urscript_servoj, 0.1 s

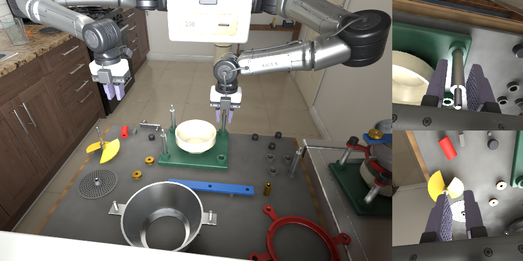R joints 96 60 -107 130 -96 79 -110, 390 -258 198, 0 0 -100, 0 100 0, 19. L joints 84 28 -113 128 70 -73 103, 339 80 104, 0 0 -100, 0 100 0, 28. Torso joints 418. Base. Camera 1001 64 549, -79 -9 -61, -12 99 0
servoj([1.6746, 1.0557, -1.8758, 2.2711, -1.6714, 1.3752, -1.9231]) # right
rq_move(204) # right
servoj([1.4748, 0.4954, -1.9676, 2.2276, 1.2207, -1.2814, 1.7989]) # left
rq_move(180) # left
set_torso([0.418])
set_base([0.000, 0.000, 0.0000])

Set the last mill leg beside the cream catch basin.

servoj([1.4938, 0.5006, -1.9515, 2.2425, 1.2466, -1.2937, 1.7987]) # left
